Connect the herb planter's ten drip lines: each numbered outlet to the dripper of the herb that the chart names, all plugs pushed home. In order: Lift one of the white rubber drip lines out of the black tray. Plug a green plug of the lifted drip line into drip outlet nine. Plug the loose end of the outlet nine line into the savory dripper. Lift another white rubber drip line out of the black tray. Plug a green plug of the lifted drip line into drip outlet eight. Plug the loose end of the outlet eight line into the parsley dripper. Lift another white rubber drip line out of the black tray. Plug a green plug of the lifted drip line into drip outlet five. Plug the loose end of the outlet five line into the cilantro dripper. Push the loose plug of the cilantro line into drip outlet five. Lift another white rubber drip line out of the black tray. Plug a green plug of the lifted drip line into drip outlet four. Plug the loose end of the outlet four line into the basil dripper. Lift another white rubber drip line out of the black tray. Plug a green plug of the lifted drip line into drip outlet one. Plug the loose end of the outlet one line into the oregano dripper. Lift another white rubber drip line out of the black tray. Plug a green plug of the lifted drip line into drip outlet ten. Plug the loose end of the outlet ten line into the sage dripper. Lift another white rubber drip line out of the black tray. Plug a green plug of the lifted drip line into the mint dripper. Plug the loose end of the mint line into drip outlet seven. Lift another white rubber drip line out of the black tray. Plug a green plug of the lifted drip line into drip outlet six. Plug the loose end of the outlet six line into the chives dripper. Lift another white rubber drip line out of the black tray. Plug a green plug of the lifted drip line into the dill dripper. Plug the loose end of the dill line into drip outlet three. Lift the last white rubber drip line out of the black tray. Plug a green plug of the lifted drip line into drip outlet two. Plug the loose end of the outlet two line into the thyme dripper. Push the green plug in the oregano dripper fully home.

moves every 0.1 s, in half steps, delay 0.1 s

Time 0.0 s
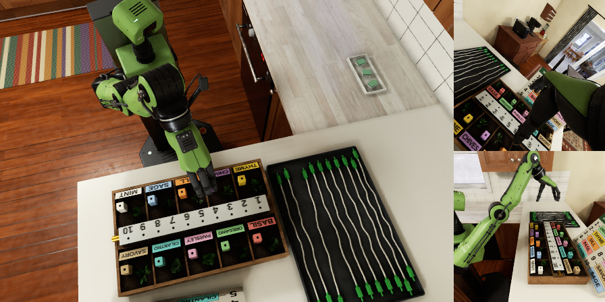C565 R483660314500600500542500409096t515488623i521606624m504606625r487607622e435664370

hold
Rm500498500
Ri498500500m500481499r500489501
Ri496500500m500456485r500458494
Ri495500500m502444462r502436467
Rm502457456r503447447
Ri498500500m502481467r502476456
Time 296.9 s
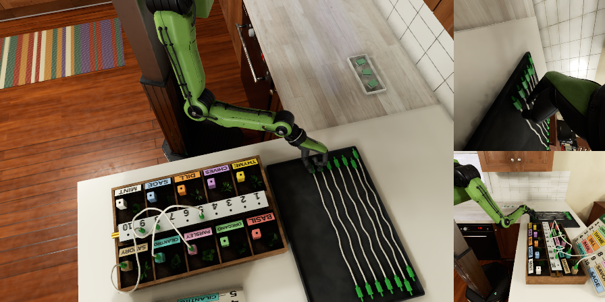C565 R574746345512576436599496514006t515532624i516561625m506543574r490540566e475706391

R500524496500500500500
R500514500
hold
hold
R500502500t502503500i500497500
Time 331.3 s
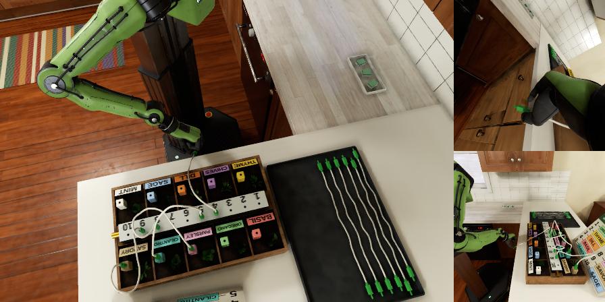C565 R464753372505596474600496502015t514526624i515569625m506544574r490540566e379663386

R502522492496498488500
R502522494496502490500
R502518498496502492500
R502510500
R502504500
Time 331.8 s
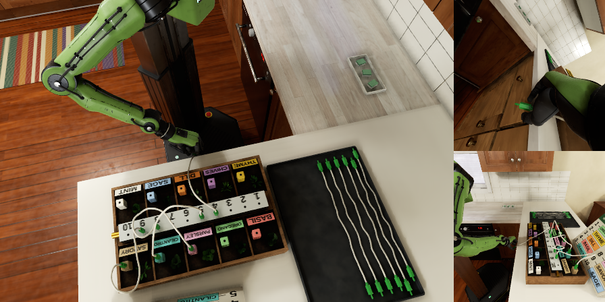C565 R465758371514595471599487504015t514526624i515569625m506544574r490540566e379669393

R502502500500500500500
hold
R500500500
hold
hold
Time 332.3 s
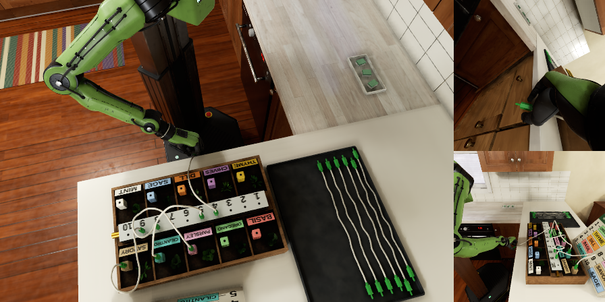C565 R465758370514594470599486504015t514526624i515569625m506544574r490540566e379669394

hold
Rt501505500i500497500
R500498500
hold
Rt500504500i500497500
Rt500503500i500497500
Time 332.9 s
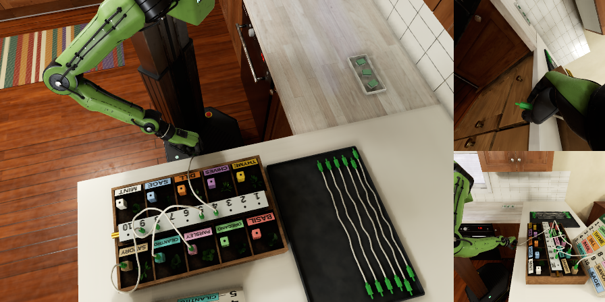C565 R465758370514595471599487504009t515531624i516566625m506544574r490540566e379669393

Rt500504500
Rt500504500i500497500
Rt500504500i500497500
Rt500504500i500497500
R502498500t500504500i500496500
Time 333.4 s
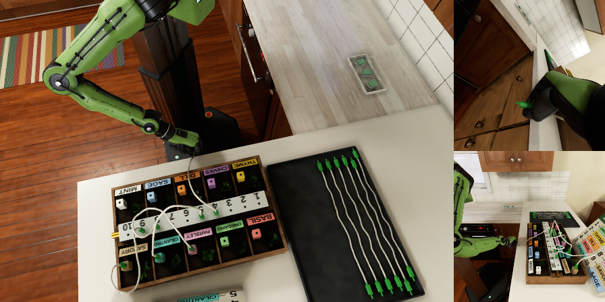C565 R465758370514595471599487504002t515536624i516562625m506544574r490540566e379669393

R502490500506494494500t500502499i500498499
R504482502512486486500t500508497i501492497m500500498r500500498
R506474506516482482500t501515494i502486495m500500497r500500497
R510468514518480480500t502518493i503484494
R519460524519480476500m500500497r500500497
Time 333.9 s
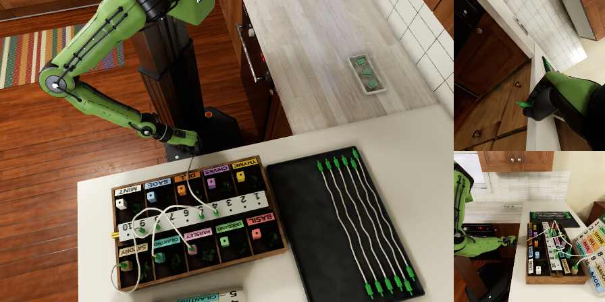C565 R467754372526595481596476513000t515538624i516561625m506544572r490540564e380662384

R529454531519482474500t502516494i503484494m500500497r500500497
R549448537513490472500m500500497
R567444536505498468500m500500497r500501497
R579444524495506468500
R584444512489512472500m500500497r500501497
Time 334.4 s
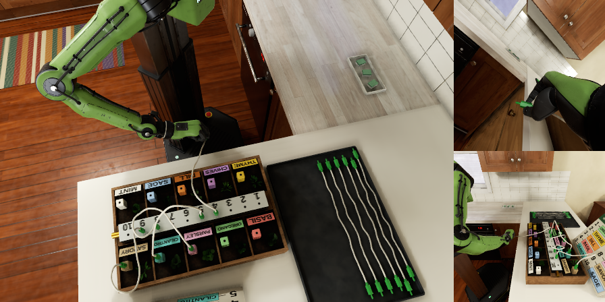C565 R480740380551586493585450518000t515538624i516560625m506544568r490541559e380666387

R588442498485514476500
R586440484482512480500m500500497r500501498
R579442470480510484500
R575440460480506486500
R569440450480504490500m500501498r500501499
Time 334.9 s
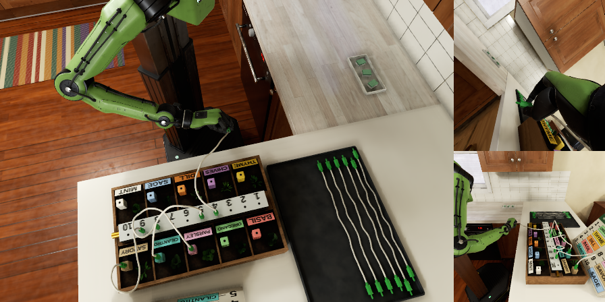C565 R502724376564572475577438518000t515538624i516560625m507544564r490542557e387679391

R563442441478504493500
R556448431476504495500
R550450425476506499500
R544454419476510501500
R538460413478514501500
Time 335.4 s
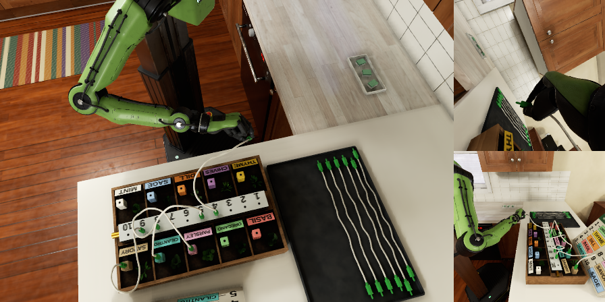C565 R517709357566563459575440528000t515538624i516561625m507545562r490543556e397681378

R532470407480520502500
R526478403482526504500
R520490402486530506500
R514502404490534506500
R510512410492536510500
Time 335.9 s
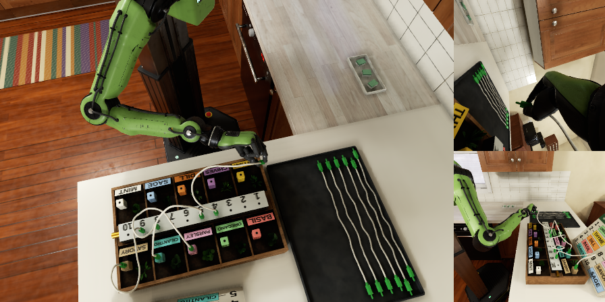C565 R523703331552558437583447520000t515538624i516561625m507545562r490543556e408685373

R508518416496536512500
R506522424498534516500
R504524428500534518500
R504518432503532522500
R503512436503530524500
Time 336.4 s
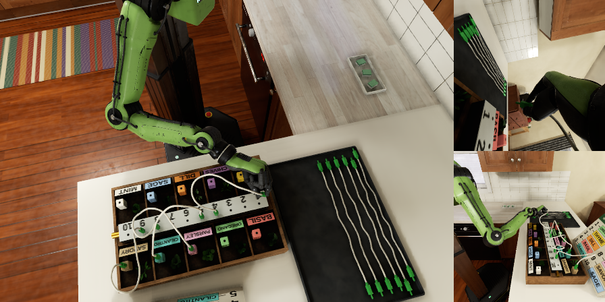C565 R522708309522561424591459493000t515538624i516561625m507545562r490543556e424695375

R499504440505528526500
R497500442507526526500
R495498446507524528500
R493502450509520528500t503516494
R493516456511516524500
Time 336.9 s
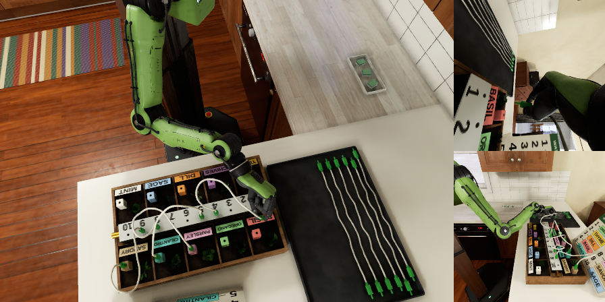C565 R520710294488567426594483470000t515538624i516561625m507545562r490543556e443696371

R493532466510510518500
R494536478506504510500
R496530490502500504500
R498518498
R500506500500500500500
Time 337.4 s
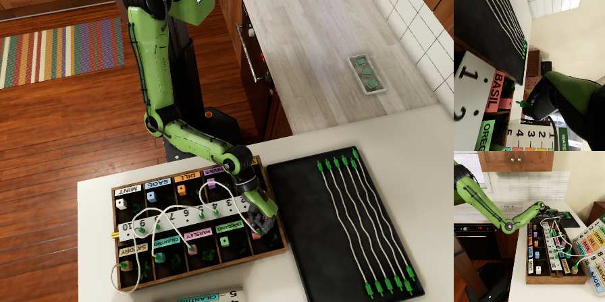C565 R518717288477569432593496464000t517538624i516560625m507545562r490543556e448695370

hold
hold
hold
hold
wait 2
R496502500
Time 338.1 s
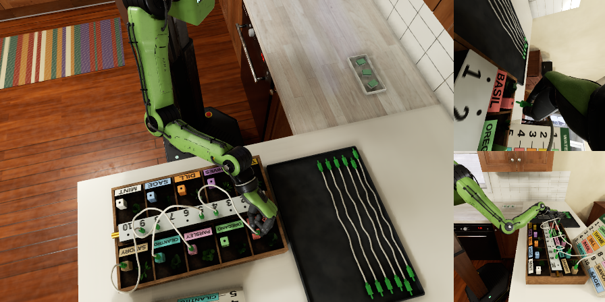C565 R518718288477569432593495463000t517538624i516560625m507545562r490543556e448695370

R492504500
hold
hold
R500500500
hold
hold
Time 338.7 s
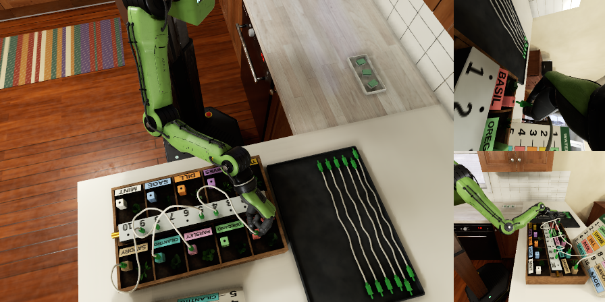C565 R517718287476569432593495463000t517538624i516560625m507545562r490543556e447695370

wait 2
R500502500
R500504500
R500506500
R500506500
R500506502t500516494
R502506502
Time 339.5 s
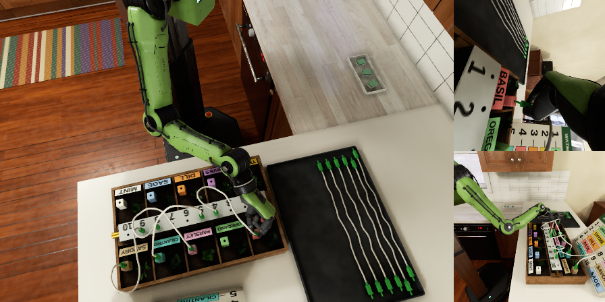C565 R517720287476569432593495463000t517538624i516560625m507545562r490543556e447695370

R502506502
R502506502500500500500
hold
hold
hold
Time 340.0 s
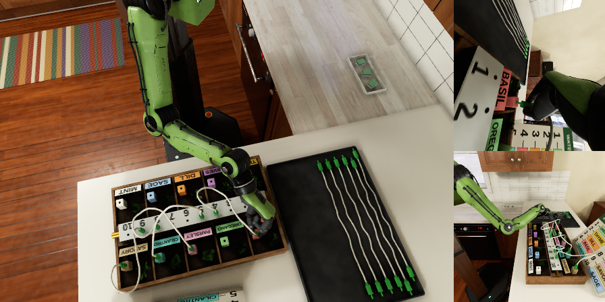C565 R518721288477569432593495464000t516538624i516561625m507545562r490543556e447696370

Rt502513495i502486495
Rt501511496i501488496
R502502504500498504500t501509497i501490497
R506502508502498508500i501491497
R508502508506502506500t501508498
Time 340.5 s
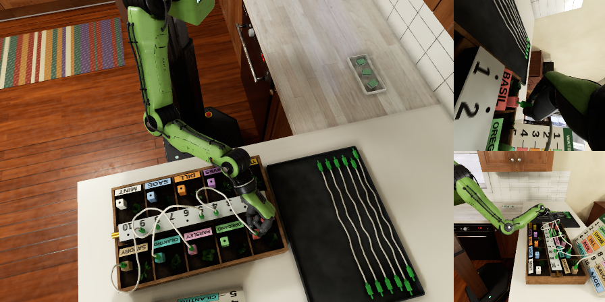C565 R518721288476569432593498465000t515538624i516561625m507545562r490543556e448696371

R508502506508506504500i501492498
R506502502510510500500t501507498
R504504500512512498500
R502504498508510498500
Rt502507498
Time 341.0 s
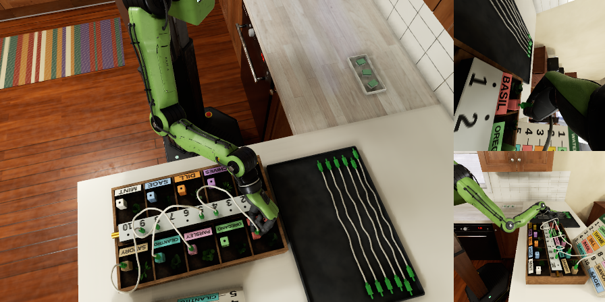C565 R519721289471574440591501458001t515537624i515561625m507545562r490543556e453695370

R500502500
Ri501493498
hold
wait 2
R500504500t503514495i503486495m500500502r500500501
R498506500t504524490i504476490
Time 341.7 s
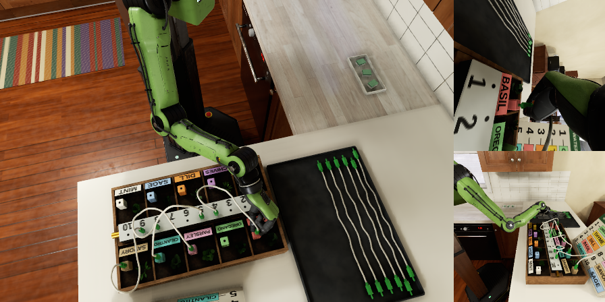C565 R519721289471574440590501457001t515537624i515561625m507545562r490543556e453695370

R496510500t504528487i505472487m500500501
R496514500t503528487
R494518500502500500500t504527487m500500499r500500499
R492520498
Ri504471487
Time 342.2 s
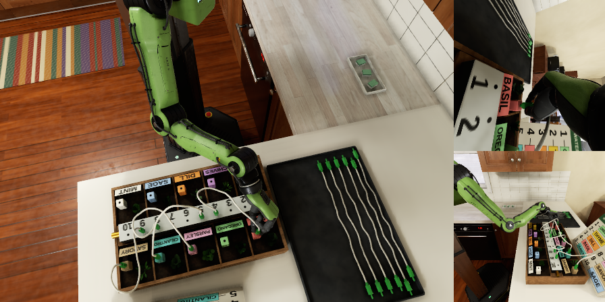C565 R519722290472575440591500458000t512540623i517561625m507545563r490543556e452696370

hold
hold
hold
hold
hold
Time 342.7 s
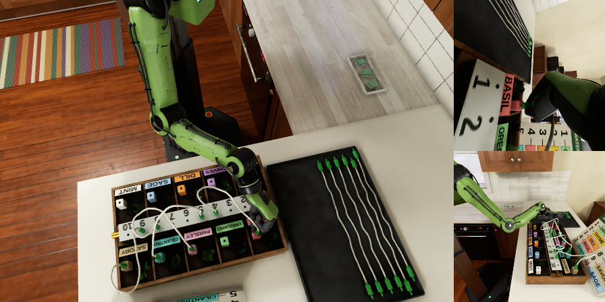C565 R519723290472575440591499458000t512540623i515561625m507545563r490543556e452696370

hold
R494510498
hold
R492516498
R492520496
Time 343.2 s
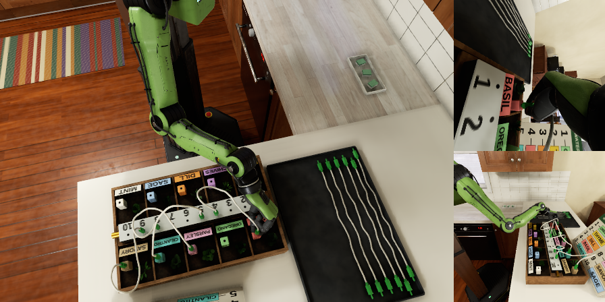C565 R519723290472575440591499458000t512540623i515561625m507545563r490543556e452696371

R490524496
R490526496
R490526494
R488526494
R492520496
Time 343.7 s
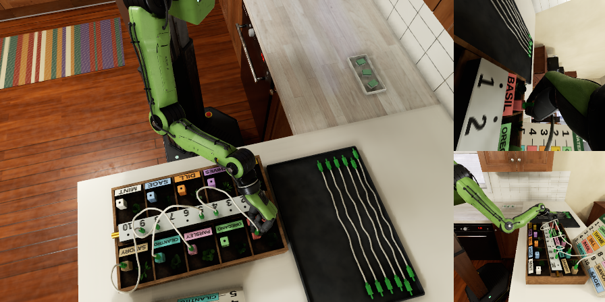C565 R519724290473575439591499458000t511540623i515561625m507545563r490543556e451696371

R494518498
R496506498
R498494498
R498492498
R498494500t506528487
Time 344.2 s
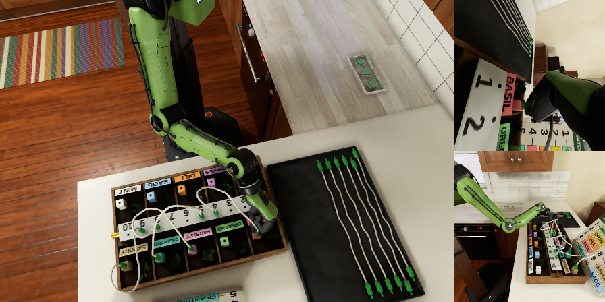C565 R519724289471575440590500457000t513539623i515561625m507545563r490543556e452696371

hold
hold
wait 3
Rt502515494i503484494
Rt499500500i500499500
Rt500499500i500501500
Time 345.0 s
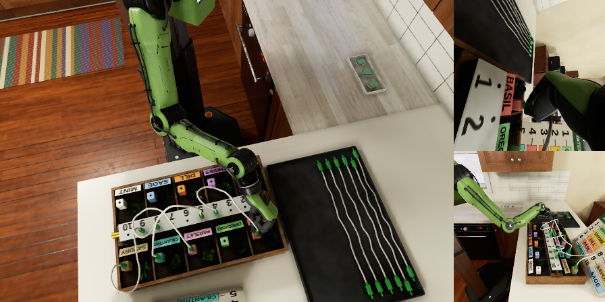C565 R519724290471575440590501457000t513539624i516562626m507545563r490543556e452696371

Rt500497500i499503500
Rt500497500i499503500
Rt501489500i500507500m500500502r500499502
Rt501489500m500500504r500499505
Ri500503499m500499504r500499505
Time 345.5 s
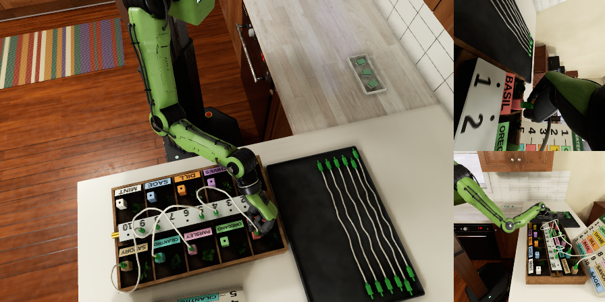C565 R518723290471575440590501457012t514529624i515569626m507545565r490542558e452696371

Rt501496500i500499499m500498508r500499505
Ri500498500m500499507r500499505
Rm500500503r500499505
Rm500500502
R504492508m500500502
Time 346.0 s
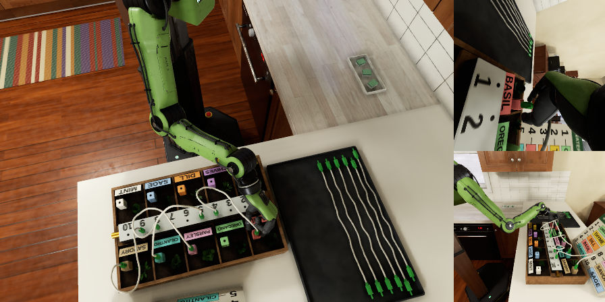C565 R518723290471575440590501457015t515525624i515568626m507543572r490540565e452696371

R508474520
R507458540
R499450562502498500500
R486454580
R472464591502498500500
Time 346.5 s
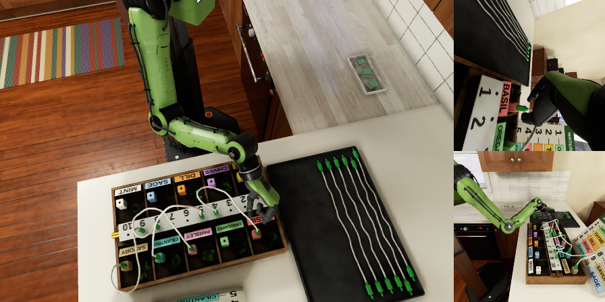C565 R519713302472575440591501459015t515525624i515568626m507543574r490541566e449698373

R462474595504498500500
R460478597504498500500
R462480599506498498500
R464480599508498498500
R468480597508496500500
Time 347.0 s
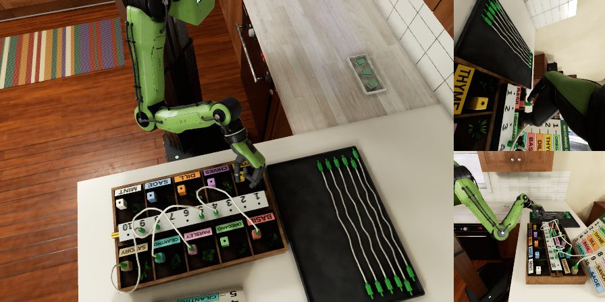C565 R509707327475578442592500461015t515525624i515568626m507543574r490541566e436701380

R472482591508496500500
R476486575508496500500
R481488558506496500500
R489492536504498500500
R496498516
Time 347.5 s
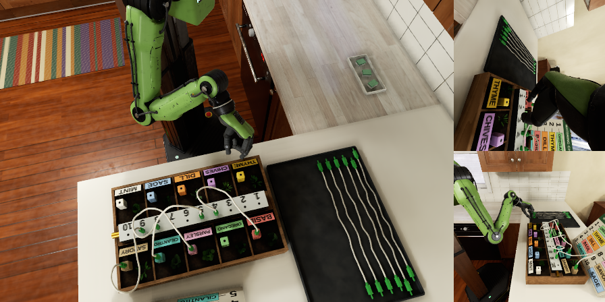C565 R504703345478581446594501465015t515525624i515568626m507543574r490541566e433704386

R500500504
hold
hold
B500500503
B500500514
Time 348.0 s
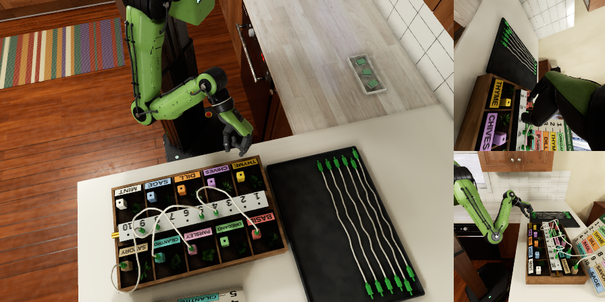C565 R504703346478581446594502465015t515525624i515568626m507543574r490541566e433704386

B500500531
R504500500500500500500 B500500547
B500500560
R504500502 B500500568
B500500572
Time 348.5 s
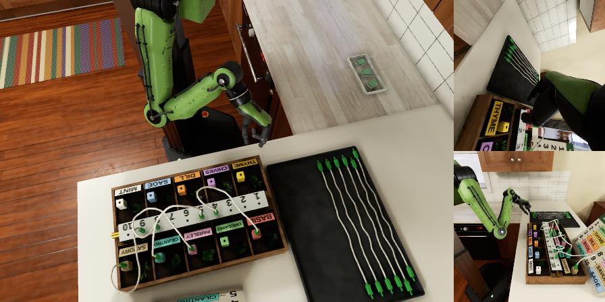C565 R525703356488581443598502482015t515525624i515568626m507543574r490541566e448705384

B500500570
B500500566
B500500557
B500500545
R498500500 B500500530
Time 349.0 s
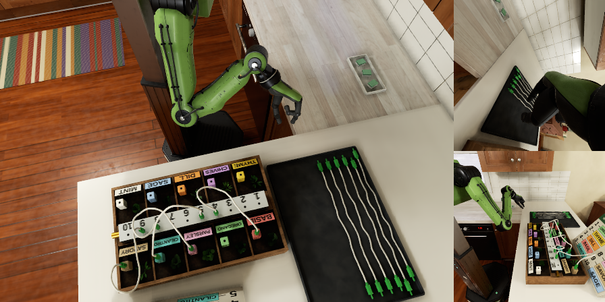C565 R548703375501581442600502504015t515525624i515568626m507543574r490541566e467705385

B500500513
R496500498
hold
hold
hold
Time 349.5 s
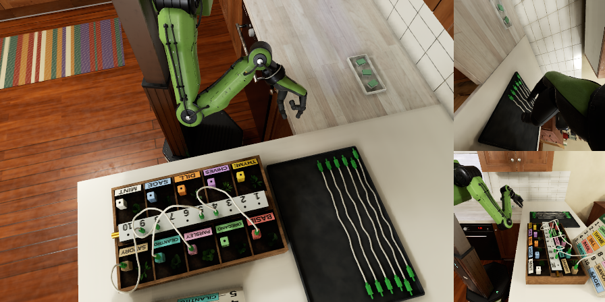C565 R550703377502581442600502506015t515525624i515568626m507543574r490541566e469704385

hold
R518518488t500504501i500494500
R535538473498498502500
R547552463496496502500t500504500
R555560459496496500500t500504499i500496499
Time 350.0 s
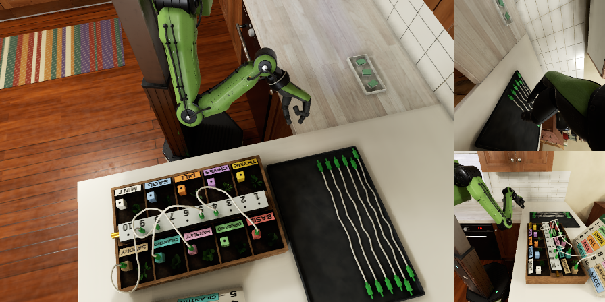C565 R556710372502581441600503507009t515529625i515563626m507543574r490541566e469704385

R555564455496496498500t501511497i501489497m500500498r500500498
R553566455496494496500t500503499i500497499m499500500r500499500
R553566455496494496500t501506498i501494498m500500499r500500499
R553566457498494496500t500496502i499506502m500500501r500500501
R555564455498496494500
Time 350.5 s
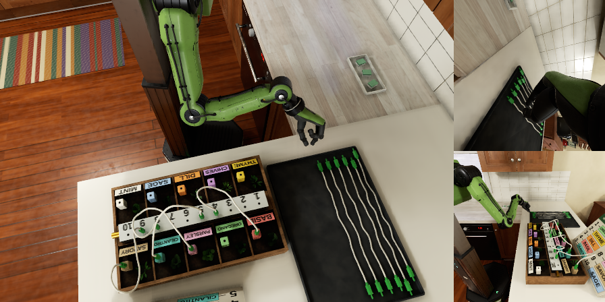C565 R570727359506579438599502511000t516536623i516556624m506543573r490540565e473704385

R555560453496494492500
R549556455496494492500
R539552463496496492500i500501500
R525546475498496494500
R514540488
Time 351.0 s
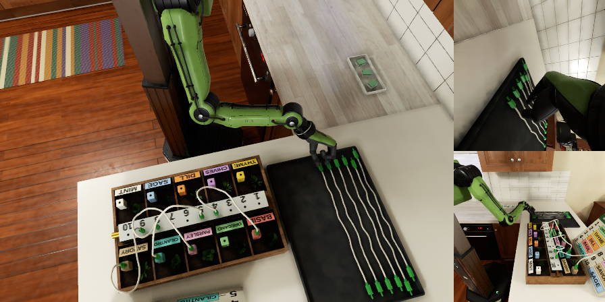C565 R582742349512576437599497515006t515532625i516562626m507543574r490540566e480704386

R506524496
hold
R500500502500500500500
hold
hold
R500498500
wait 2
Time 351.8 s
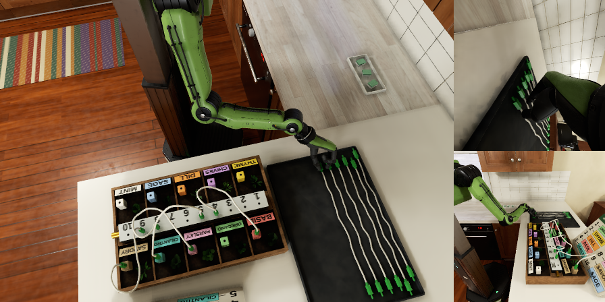C565 R583745348513576437599496516006t515532625i516562626m507543574r490540566e481704387

hold
R500512492
R500524486500502500500
R500528488
R500524496502500500500
R500514500
